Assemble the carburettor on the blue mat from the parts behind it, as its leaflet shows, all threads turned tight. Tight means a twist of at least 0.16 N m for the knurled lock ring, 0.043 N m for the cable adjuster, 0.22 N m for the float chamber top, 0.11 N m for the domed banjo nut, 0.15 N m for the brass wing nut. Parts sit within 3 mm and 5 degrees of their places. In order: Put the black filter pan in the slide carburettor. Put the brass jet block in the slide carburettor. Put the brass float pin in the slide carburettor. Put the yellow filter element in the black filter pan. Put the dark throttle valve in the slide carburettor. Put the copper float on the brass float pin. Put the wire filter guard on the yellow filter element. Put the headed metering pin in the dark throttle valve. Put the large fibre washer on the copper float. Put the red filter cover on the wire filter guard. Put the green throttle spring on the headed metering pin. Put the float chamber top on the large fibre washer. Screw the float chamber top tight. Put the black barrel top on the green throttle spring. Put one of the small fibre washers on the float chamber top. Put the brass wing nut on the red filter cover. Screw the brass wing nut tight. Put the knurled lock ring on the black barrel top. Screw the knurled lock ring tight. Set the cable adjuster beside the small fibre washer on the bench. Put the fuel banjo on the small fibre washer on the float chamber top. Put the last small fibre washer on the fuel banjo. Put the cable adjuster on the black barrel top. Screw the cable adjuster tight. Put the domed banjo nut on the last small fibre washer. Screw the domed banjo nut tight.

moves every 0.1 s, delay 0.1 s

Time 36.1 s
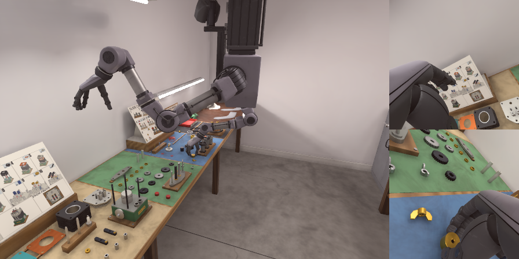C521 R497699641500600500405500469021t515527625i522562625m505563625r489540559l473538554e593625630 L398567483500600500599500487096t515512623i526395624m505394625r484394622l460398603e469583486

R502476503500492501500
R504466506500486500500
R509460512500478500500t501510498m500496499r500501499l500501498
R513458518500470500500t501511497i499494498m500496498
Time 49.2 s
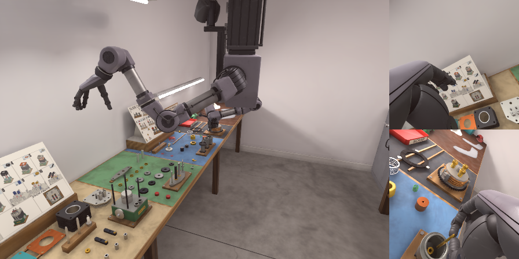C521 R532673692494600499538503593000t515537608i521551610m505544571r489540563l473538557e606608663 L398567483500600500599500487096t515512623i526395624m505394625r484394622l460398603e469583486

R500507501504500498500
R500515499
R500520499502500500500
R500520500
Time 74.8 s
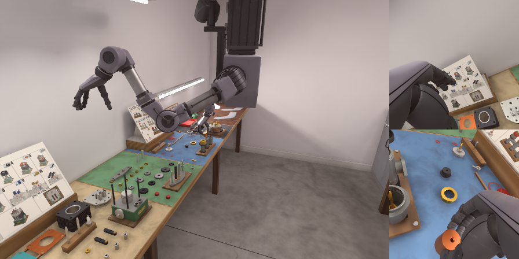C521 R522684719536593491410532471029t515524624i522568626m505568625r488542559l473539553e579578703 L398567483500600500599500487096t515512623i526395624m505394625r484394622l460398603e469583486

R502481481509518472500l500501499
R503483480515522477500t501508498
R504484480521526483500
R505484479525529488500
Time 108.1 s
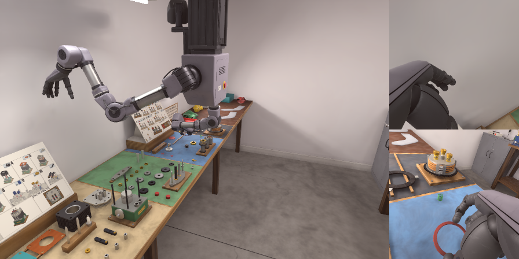C521 R491685707488593536595501531031t515515610i524578612m505544566r488541559l473539554e540632638 L338567535500600500593500463096t515512623i526395624m505394625r484394622l460398603e407583520

R560488478
R561489478
R559491479
R557492480
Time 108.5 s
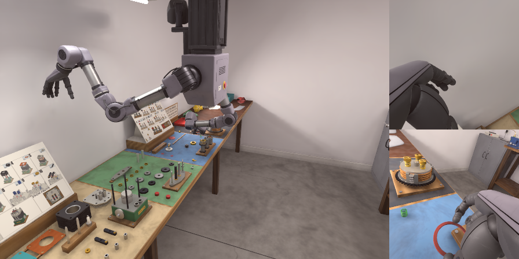C521 R517681697488593536595500531031t515515610i524578612m505544566r488541559l473539554e566624631 L338567535500600500593500463096t515512623i526395624m505394625r484394622l460398603e407583520

R544495485
R530499489
R514500495
hold
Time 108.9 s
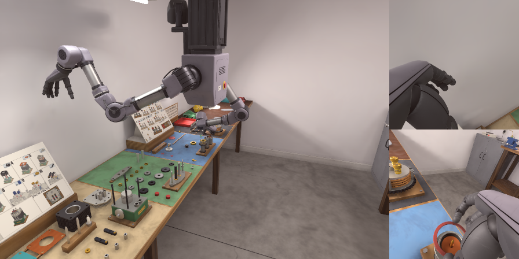C521 R531679692488593536595500531031t515515610i524578612m505544566r488541559l473539554e580615628 L338567535500600500593500463096t515512623i526395624m505394625r484394622l460398603e407583520

R500500500
hold
hold
hold
R499504499502500500500
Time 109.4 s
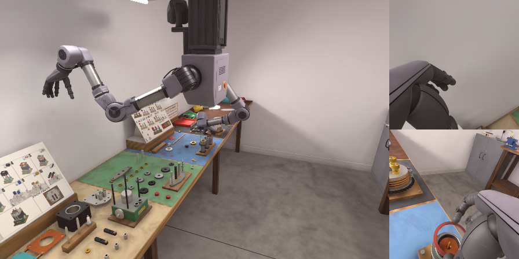C521 R531679692488593536595500530031t515515610i524578612m505544566r488541559l473539554e580615628 L338567535500600500593500463096t515512623i526395624m505394625r484394622l460398603e407583520

R499509498504500500500
R499510497505500500500
R500508498505500500500
R500507499
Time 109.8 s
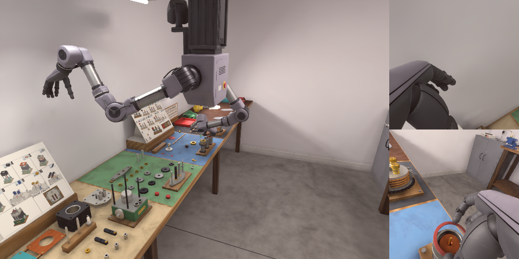C521 R530683692489590541595498530031t515515610i524578612m505544566r488541559l473539554e577617624 L338567535500600500593500463096t515512623i526395624m505394625r484394622l460398603e407584520

R500505500
R500503501
R501503501
hold
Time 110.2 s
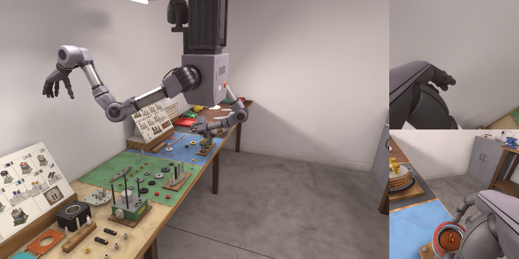C521 R531685692489590542595498530031t515515610i524578612m505544566r488541559l473539554e577617624 L338567535500600500593500463096t515512623i526395624m505394625r484394622l460398603e407584520

R500501501
R499501501
R498501501
R498500501498500500500
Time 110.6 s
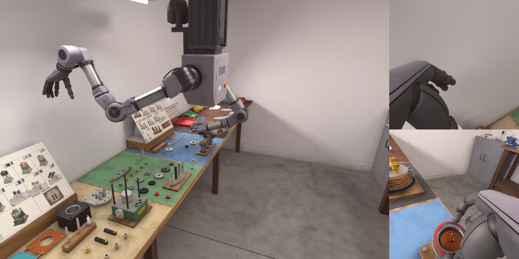C521 R530685692489590542595498530031t515515610i524578612m505544566r488541559l473539554e576617624 L338567535500600500593500463096t515512623i526395624m505394625r484394622l460398603e407583520

R499500501497500500500
R500501501496500500500
R501501500496500500500t502503500
R501501500497500500500
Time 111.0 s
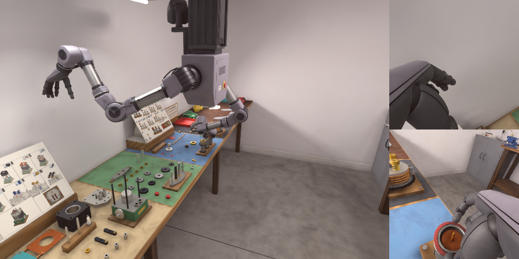C521 R530686692488592538595499530031t515515610i524579612m505544566r488541559l473539554e577617626 L338567535500600500593500463096t515512623i526395624m505394625r484394622l460398603e407583520

R500502500498500500500
R500503499
hold
R500501500
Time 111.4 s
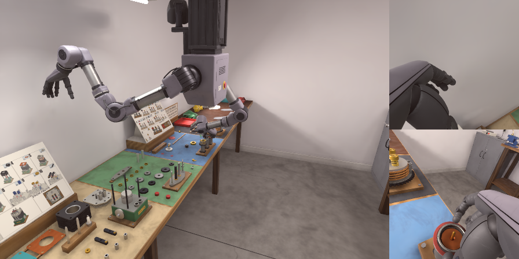C521 R530686692488593536595500530031t516515610i524578612m505544566r488541559l473539554e577617627 L338567535500600500593500463096t515512623i526395624m505394625r484394622l460398603e407583520

hold
hold
hold
Rt500502500i500498500
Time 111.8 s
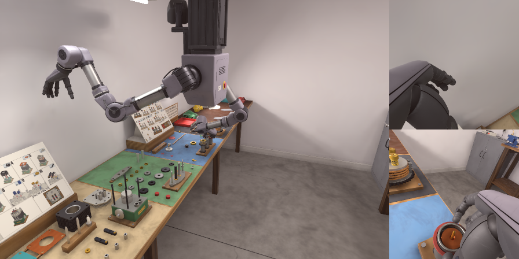C521 R530687692488593536595500530031t516515610i524579612m505544566r488541559l473539554e577617627 L338567535500600500593500463096t515512623i526395624m505394625r484394622l460398603e407583520

Rt500500499i500499500
Rt500499501i500501501
Rt500499502i500501502
Rt500498503i500502502
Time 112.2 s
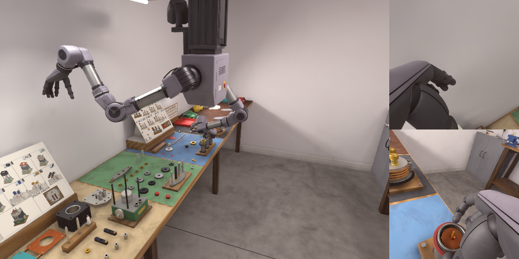C521 R530687692488593536595500530032t516514611i524579613m505544566r488541559l473539554e577617627 L338567535500600500593500463096t515512623i526395624m505394625r484394622l460398603e407583520

Rt499495507i500504506m500500504r500499504l500499503
Rt499495505i500504505m500500506r500499505l500499504
Rm500500506r500499505l500499504
Rm500500504r500500504l500500503
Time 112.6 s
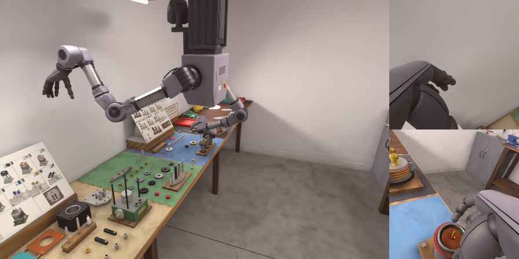C521 R530687692488593536595500530040t515509617i524584618m505544572r489540563l473538558e577617627 L338567535500600500593500463096t515512623i526395624m505394625r484394622l460398603e407583520

hold
R500496500
R500489500m500500501
R500485500
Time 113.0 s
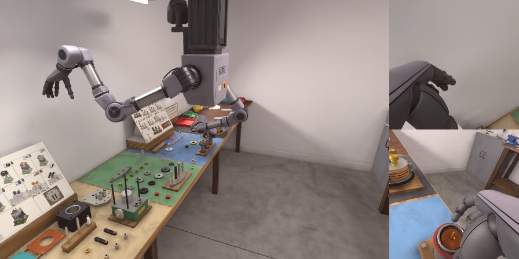C521 R530684692488593536595500530040t515509617i524584618m505544574r489540566l473538559e577617627 L338567535500600500593500463096t515512623i526395624m505394625r484394622l460398603e407583520

R500487500
R495491503499498499500t501504495i500497495
R485493508498494499500t501505493i500495493
R471495515496490499500t500505493i500495493
